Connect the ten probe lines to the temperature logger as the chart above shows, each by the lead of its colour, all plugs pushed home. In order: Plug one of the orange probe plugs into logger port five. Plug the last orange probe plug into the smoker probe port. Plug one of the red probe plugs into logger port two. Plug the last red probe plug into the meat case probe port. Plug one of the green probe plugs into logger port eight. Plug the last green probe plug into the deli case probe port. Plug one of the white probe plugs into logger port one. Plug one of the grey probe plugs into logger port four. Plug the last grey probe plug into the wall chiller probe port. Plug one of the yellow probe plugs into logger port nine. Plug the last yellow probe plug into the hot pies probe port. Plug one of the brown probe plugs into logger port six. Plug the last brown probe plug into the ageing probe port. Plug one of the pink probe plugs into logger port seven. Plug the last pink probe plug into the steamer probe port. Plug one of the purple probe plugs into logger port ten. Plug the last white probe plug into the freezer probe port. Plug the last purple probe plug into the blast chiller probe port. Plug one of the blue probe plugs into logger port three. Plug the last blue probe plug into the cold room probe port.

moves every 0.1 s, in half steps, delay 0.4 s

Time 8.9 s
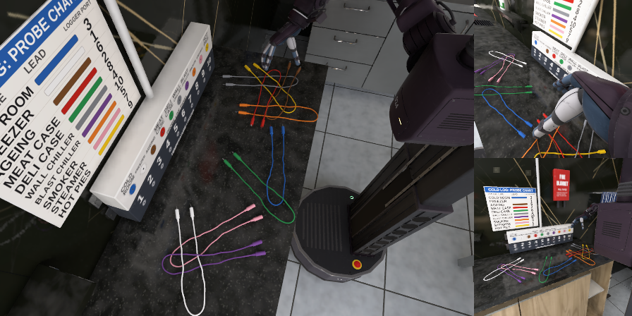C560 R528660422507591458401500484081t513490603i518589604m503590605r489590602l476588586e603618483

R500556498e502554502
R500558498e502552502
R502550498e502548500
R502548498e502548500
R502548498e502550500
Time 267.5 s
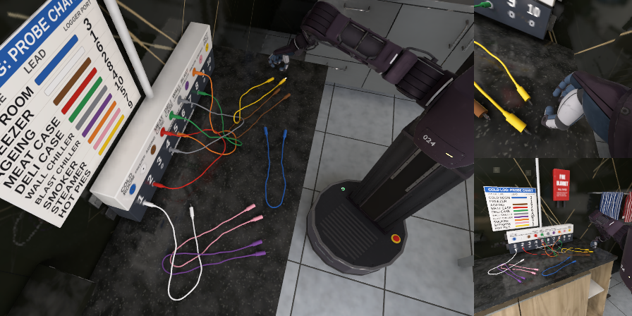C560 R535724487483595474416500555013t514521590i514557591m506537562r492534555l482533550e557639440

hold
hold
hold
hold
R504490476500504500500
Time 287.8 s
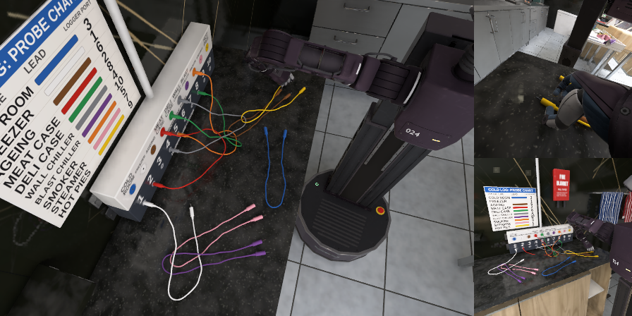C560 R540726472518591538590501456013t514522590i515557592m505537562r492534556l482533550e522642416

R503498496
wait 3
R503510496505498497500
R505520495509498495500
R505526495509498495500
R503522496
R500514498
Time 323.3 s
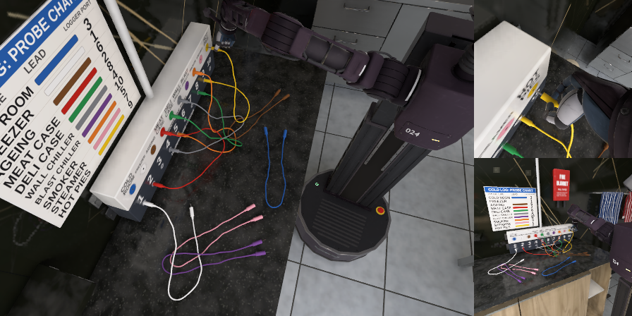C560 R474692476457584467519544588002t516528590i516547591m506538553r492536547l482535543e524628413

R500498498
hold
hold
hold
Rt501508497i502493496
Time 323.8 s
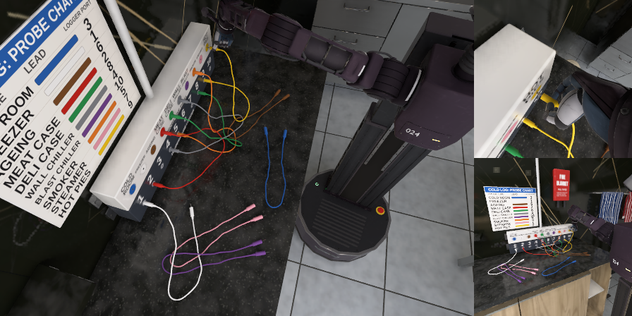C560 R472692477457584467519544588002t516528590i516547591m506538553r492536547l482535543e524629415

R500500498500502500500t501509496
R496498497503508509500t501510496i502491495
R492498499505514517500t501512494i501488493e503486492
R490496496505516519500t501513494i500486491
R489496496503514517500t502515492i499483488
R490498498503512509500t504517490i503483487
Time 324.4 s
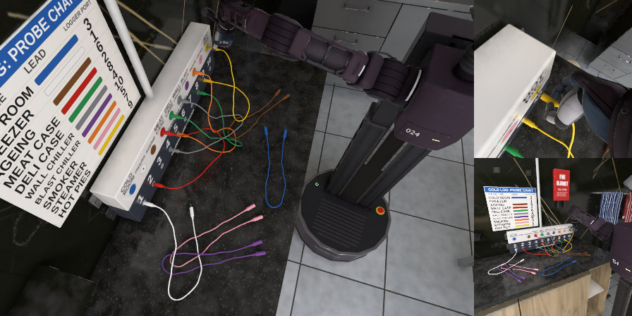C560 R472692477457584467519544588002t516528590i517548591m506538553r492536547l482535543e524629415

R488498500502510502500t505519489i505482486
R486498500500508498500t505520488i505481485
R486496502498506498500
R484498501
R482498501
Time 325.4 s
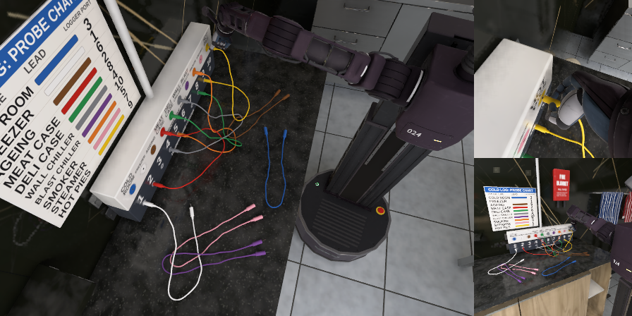C560 R468692478443579477529545585001t513529589i515548592m506538553r492536547l482535543e524630413

R494500497t502510495i502489494
R496500497t501500500i500499500
R499500496t500498500i499502500
Rt500496500i498504499
Rt500492501i498509499m500499502r500500501l500500501
R507494497t501491502i499509500m500500505r500498505l500499503
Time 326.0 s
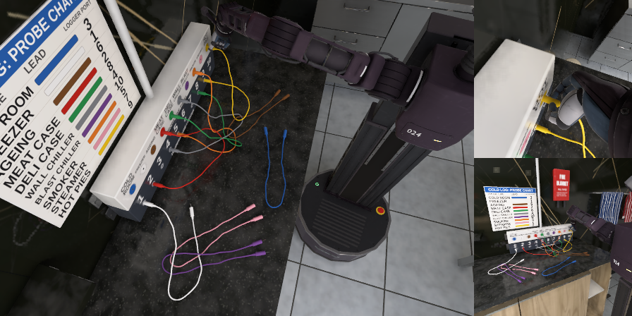C560 R468692478443579478529545585001t513529589i517548592m506538553r492536547l482535543e524630413

R518480501t501497501i499505500m500500505r500499504
R530464503m500500505r500499506l500499504
R551454497t501502499m500499504r500499504
R573450487t501501500m500499504r500499504l500500502
R584456474l500500501e525432464
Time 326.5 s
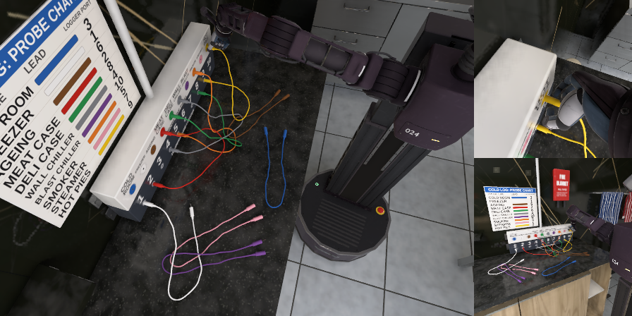C560 R468691478444579477528545585015t513520591i514558591m506537556r492535550l482534545e524629412

R581464468500500498500l500500501e529436464
R568476469l501499502
R555484477
R531492485
hold
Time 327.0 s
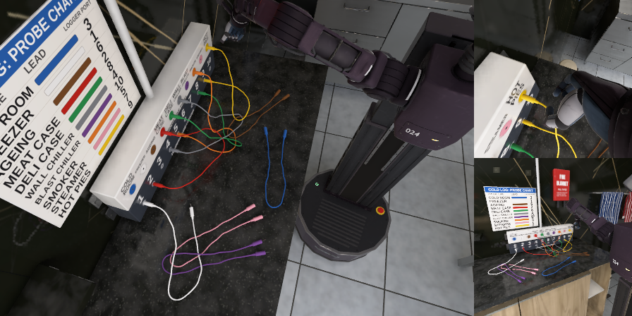C560 R483681475443579477528545585013t514522591i514558591m506536562r492534555l482534548e528617406

hold
hold
hold
hold
R521512483502504500500
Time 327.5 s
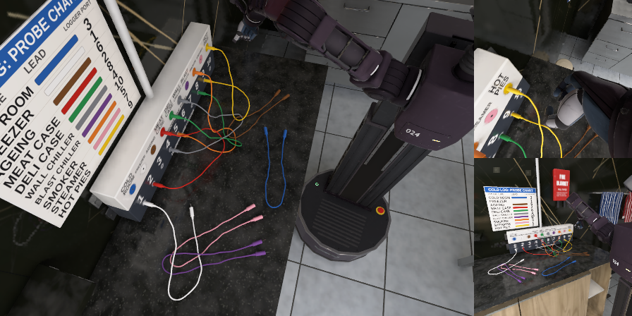C560 R492678472444580477529544585013t514522591i514558591m506536562r492534556l482533550e532608401

R538526470502510498500
R541528465505520497500
R534524469507530495500e490512452
R529522475509536495500
R527522476509538494500
R528522477507538493500
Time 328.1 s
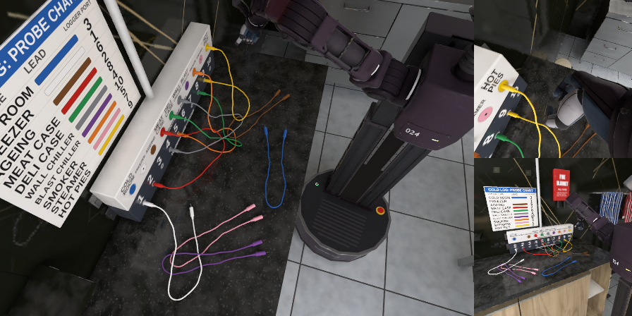C560 R496681469443580480531544584013t514522591i514558591m506536562r492534556l482533550e533607399

R529520475505538493500
R529520475505538493500
R528520477506538491500
R528520477506538491500
R527520476506538491500
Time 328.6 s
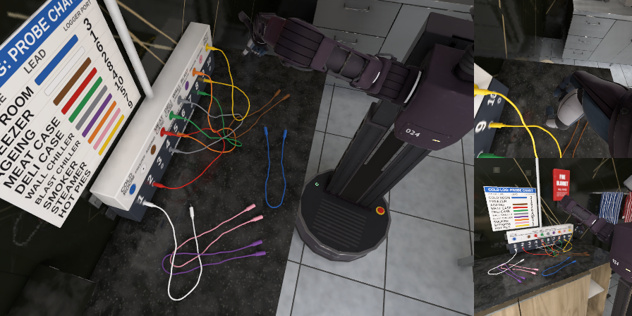C560 R503687464444583503557536574013t514522591i514558591m506536562r492534556l482533550e529614384

R528520477504538490500e491558470
R528520479504538490500e494550479
R528520479504538490500
R528520479502538490500
R526520478502538490500
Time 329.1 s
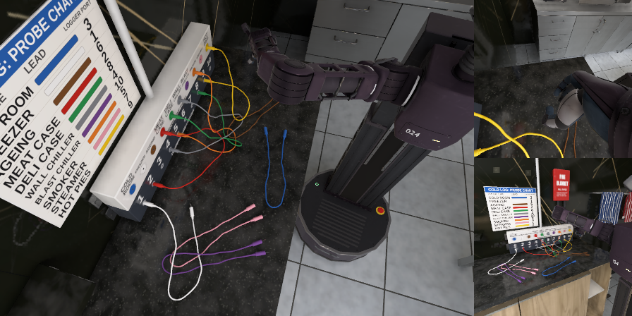C560 R510692458455586524581528552013t514522591i514558591m506536562r492534556l482533550e526630371

R526520478502538490500
R528520479500538490500
R528520479498538489500
R528520479498538489500e493516515
R526520478497536491500e493504519
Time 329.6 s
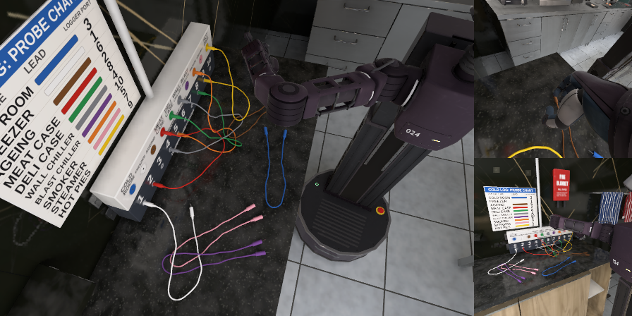C560 R517697454473588539595519523013t514522591i514558591m506536562r492534556l482533550e525642366

R526520478497538491500e492492525
R526520480497538491500e491488529
R526520480495536491500e490486535
R526522478495536491500e489486541
R528524479495534491500e491482537
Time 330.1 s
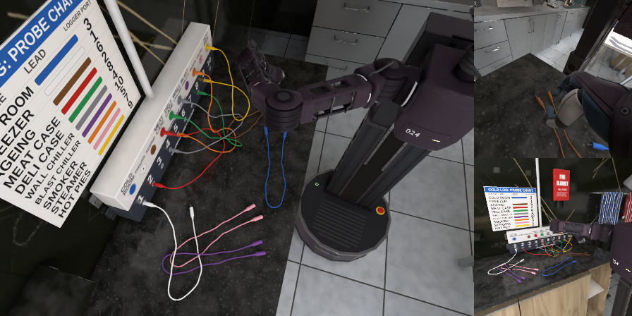C560 R525703448495590544599511490013t514522591i514558591m506536562r492534556l482533550e523648367

R530528477495528493500
R528534479496516497500
R524536482
R514524488500502500500
hold
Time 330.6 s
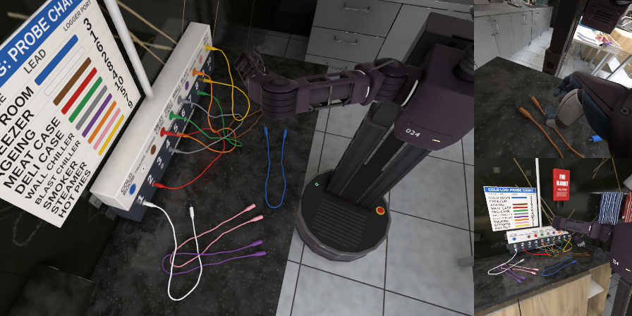C560 R532709443516590540591502459013t514522591i514558591m506536562r492534556l482533550e521644375

hold
R502500500
hold
hold
hold
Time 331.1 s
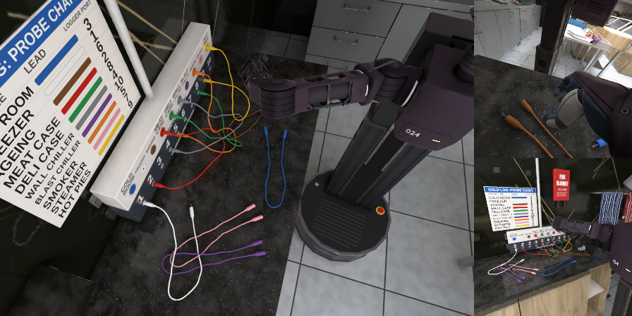C560 R536715439520590537588500452013t514522591i514558591m506536562r492534556l482533550e521646376

R502500511500502502500t499489500i499512500
R502500521499502504500t499483507i499520510
R501500527499504504500t499479512i499527513
R501500527499504506500t500478511i500518510e494494532
R501502529501504506500t500483505
R501502529501504506500t499491500i500502499
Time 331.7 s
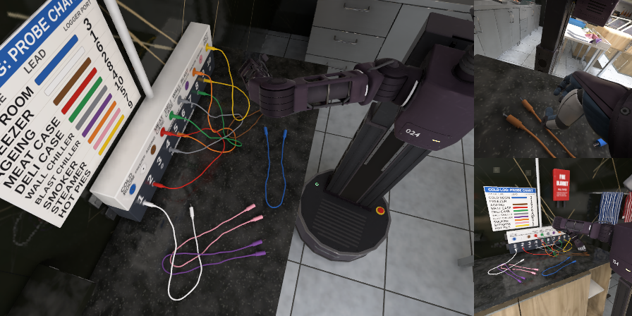C560 R536716441520591537587501451022t514516591i513564592m506536562r492534556l482533550e521646376

R501502531501506508500i500502499
R500502533498508510500
R502504537500508510500i500501500
R502504537500506510500
R503504531501506508500
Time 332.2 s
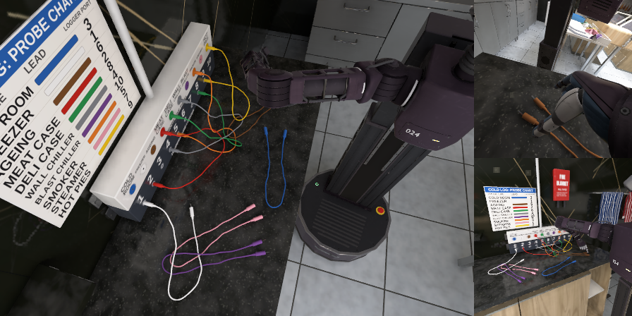C560 R536716448517592536585505448059t513490603i513587604m506536562r492534556l482533550e519646384

R503506527501504506500
R502508525501502504500
R500510522
R500510520500502502500
R501510518
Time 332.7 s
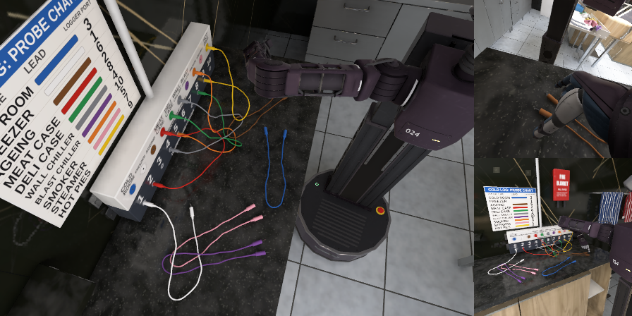C560 R536717457512593535581511443061t512490603i513589604m506536562r492534556l482533550e518647393

R502510513
R501510506
R502512500
R502512498
R502512498
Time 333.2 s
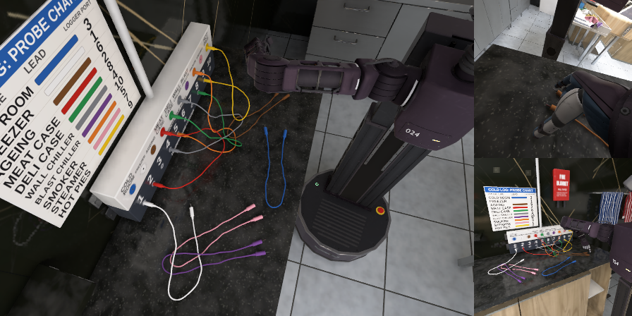C560 R535720463511593534580512442061t512490603i513589604m506536562r492534556l482533550e518649400

R500512498e501500508
R500512498e502496513
R502514498e502498513
R502514498e501506508
R502510498
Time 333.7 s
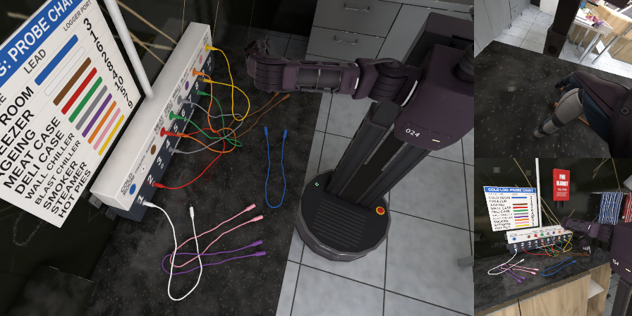C560 R535724464511593535580512442061t512490603i513589604m506536562r492534556l482533550e518650402

hold
R503502496
R505500495
R505500493
R508498491
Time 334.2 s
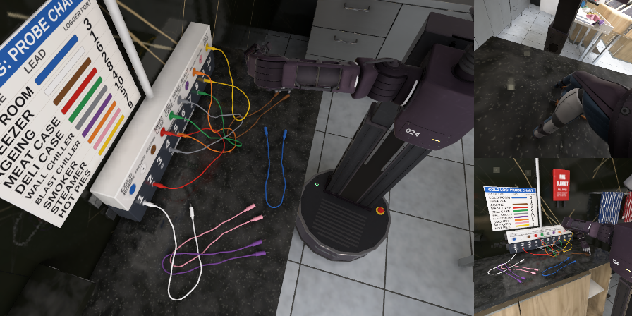C560 R535727464511593535580512442061t512490603i513589604m506536562r492534556l482533550e519650404

R508498491
R508498491
R505500493
R505500493
R505498495
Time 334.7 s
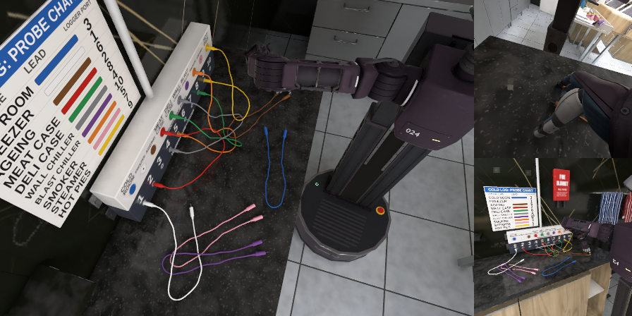C560 R536727462511593535580512442060t512490603i513589604m506536562r492534556l482533550e519650403

R503492496
R502486498
R500482498
R500482500
hold
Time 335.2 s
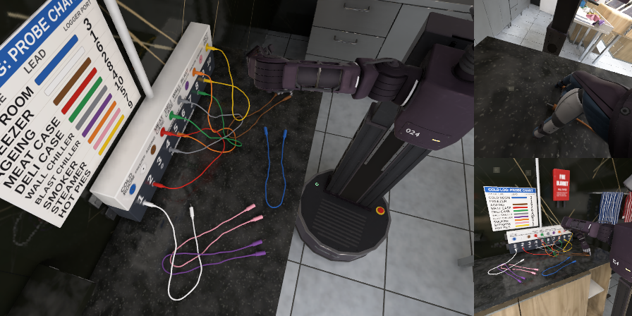C560 R537727461511593535580512442060t512490603i513589604m506536562r492534556l482533550e518650402

R502496498
R502498498
hold
hold
R501500496500500498500t501507500i500491499
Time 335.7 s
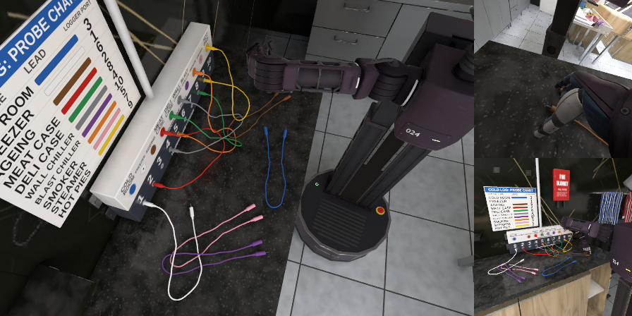C560 R537724461511593534580512442060t512490603i513589604m506536562r492534556l482533550e518649400

R499500496t501513497i500484491
R497502493501500496500t500516490i500485488
R495502493501500496500t500513488i501489489
R495502493501500496500t500511490i501490495
R497500493499500496500t501511495i501489498
R499500494t501509498i500495499
R497500493501500496500t500504500i500495500
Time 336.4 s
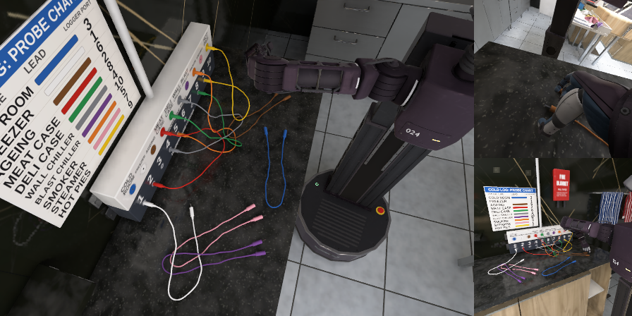C560 R537724461513593535581511442036t513505597i513571594m506536562r492534556l482533550e518649400

R497502493501500496500t500501500i500496500
R497502493501500496500
R497500493t500502500
R497500493501500496500
R497500493t500504499i501496499m500500499r500500499l500500499
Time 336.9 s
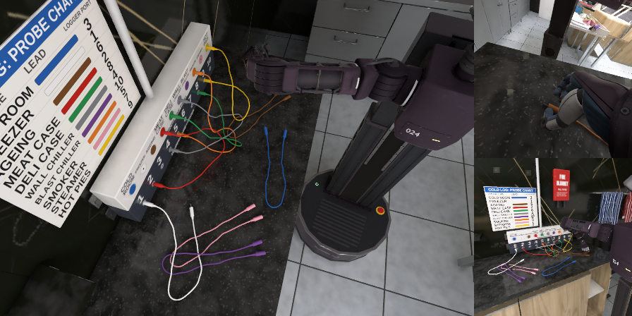C560 R535724459516592535581508442018t514518591i514560591m506536562r492534556l482533550e518650399

R497502493499500496500t501502500i500501500m499500500r499500500l500501500
R497502493499500496500t500504499i500497499r500500499
R497500493t500500501i499502501m500500501r500500501l500500501
R497500493501500496500
R497500493t500499500
